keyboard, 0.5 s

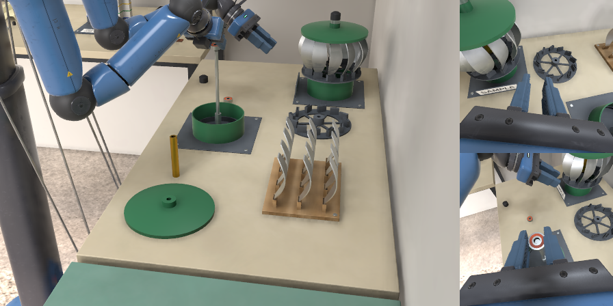R -43 485 1427, 27 62 74, 94 -2 -33, 27. L 108 563 1620, 75 57 -33, -47 13 -87, 24. Base. Camera 750, -1 50 87, 100 1 0

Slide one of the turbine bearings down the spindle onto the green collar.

R> f2 x27
